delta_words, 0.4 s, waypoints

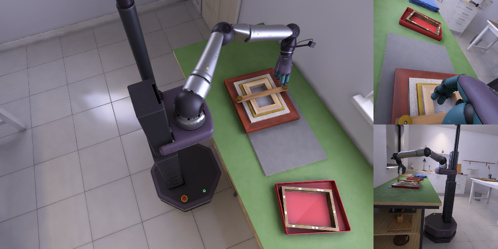R 470 1005 752, 14 99 -3, -28 1 -96, 50, tips 15 14 124, 23 79 125, 6 79 125, -10 40 66, -21 39 60. Base. Camera 1989, -4 90 44, 100 4 0

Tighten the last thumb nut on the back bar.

R left 89 up 48 near 26 tipnear 5 ccw 12 tipright 24 open 1t500500500i500500500m500501500r500500500l500500500 B500500500
